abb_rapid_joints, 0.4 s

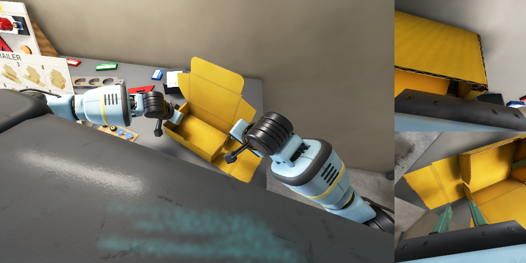R joints 55 16 -60 116 29 -99 88, 423 -13 113, 40 18 -90, 24 93 29, 41. L joints 65 54 -79 106 39 -54 49, 504 257 21, 50 -12 -86, 25 97 1, 9. Torso joints 494. Base. Head 21 56. Camera 110 24 585, 52 20 -83, 35 -94 0
T_ROB_R: MoveAbsJ [55.0,16.4,-60.3,115.6,28.6,-98.8,87.7], vmax, fine, tool0;
T_ROB_R: g_MoveTo 40.8;
T_ROB_L: MoveAbsJ [65.3,53.7,-79.4,105.6,39.2,-54.0,48.8], vmax, fine, tool0;
T_ROB_L: g_MoveTo 9.5;
Set_torso [493.5];
Set_base [0.0,0.0,0.0];
Set_head [20.7,56.1];

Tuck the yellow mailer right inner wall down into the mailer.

T_ROB_R: MoveAbsJ [54.8,25.8,-58.0,117.1,43.0,-104.5,83.4], vmax, fine, tool0;
T_ROB_L: MoveAbsJ [62.9,53.7,-79.6,105.1,34.3,-51.3,51.6], vmax, fine, tool0;
T_ROB_L: g_MoveTo 8.2;
